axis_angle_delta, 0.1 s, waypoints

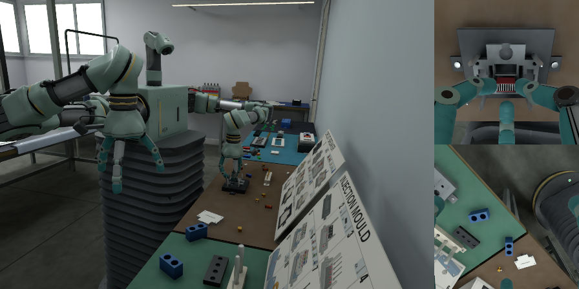R 314 -478 241, 0 0 -100, -49 87 0, 142, tips 0 -82 147, 71 41 147, -71 41 147. L 350 80 49, 0 0 -100, 64 -77 -1, 23, tips 0 19 146, 18 -11 146, -17 -9 145. Base. Camera 763 -942 485, -41 87 -26, 90 44 4

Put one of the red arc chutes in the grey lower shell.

right position: 0.0 0.0 0.1; rotation: -0.09 0.13 -0.99 0.7
left position: 0.0 0.0 -0.5; rotation: -0.18 -0.20 -0.96 0.5; gripper: 2.1; thumb: 0.0 -0.2 0.0; index: -0.1 0.1 -0.1; middle: 0.0 0.0 0.0
base: 0.0 0.1 0.0
